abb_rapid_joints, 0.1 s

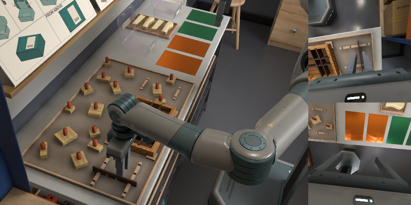R joints 105 45 -85 122 -72 98 -101, 482 -201 261, 0 0 -100, 0 -100 0, 128. L joints 90 76 -97 88 90 -84 -165, 545 609 76, 0 0 -100, -5 100 0, 22. Torso joints 640. Base. Camera 251 1202 953, 25 -70 -66, -91 -40 8
T_ROB_R: MoveAbsJ [105.5,45.4,-84.5,122.1,-71.9,98.0,-101.4], vmax, fine, tool0;
T_ROB_R: g_MoveTo 128.0;
T_ROB_L: MoveAbsJ [90.5,75.8,-96.6,87.9,90.4,-83.7,-164.8], vmax, fine, tool0;
T_ROB_L: g_MoveTo 22.1;
Set_torso [640.0];
Set_base [0.0,0.0,0.0];

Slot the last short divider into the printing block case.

T_ROB_L: MoveAbsJ [89.8,75.6,-96.7,87.7,90.3,-82.8,-164.8], vmax, fine, tool0;
